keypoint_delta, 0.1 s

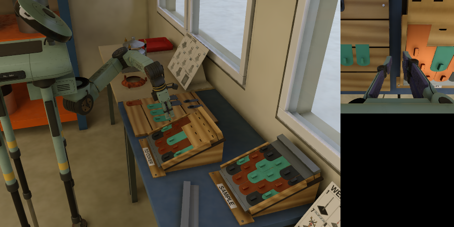R -12 821 1412, 26 96 8, 28 0 -96, 26. Base. Camera 942, 0 50 86, 100 0 0

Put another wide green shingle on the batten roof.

R490510554475506493476506493 B500500500
